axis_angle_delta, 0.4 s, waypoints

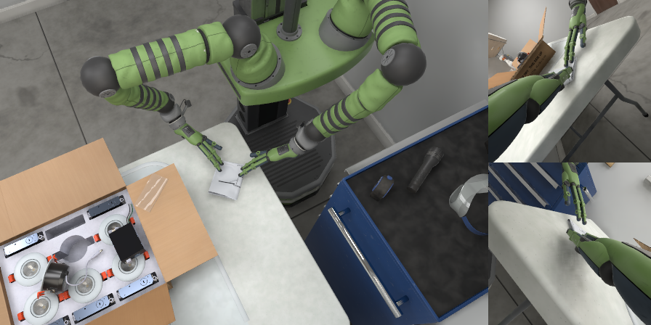R 108 -450 716, 28 -4 -96, 90 36 24, 30, tips 63 122 84, 27 162 112, 4 174 119. L 320 -235 754, 19 -20 -96, 30 94 -14, 29, tips 63 -122 85, 27 -160 115, 5 -172 121. Camera 768 -586 2061, -37 19 -91, 46 89 0

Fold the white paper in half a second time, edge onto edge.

right position: -0.1 -0.1 -0.2; rotation: -0.35 0.94 0.02 1.2; gripper: 2.7; thumb: 0.0 0.0 0.0; index: 0.0 -0.1 0.2; middle: 0.1 -0.4 0.4
left position: -1.3 1.2 -3.5; rotation: 0.99 0.07 0.09 0.2; gripper: 3.0; thumb: 0.1 0.0 0.0; index: 0.0 -0.2 -0.2; middle: -0.1 -0.1 -0.2
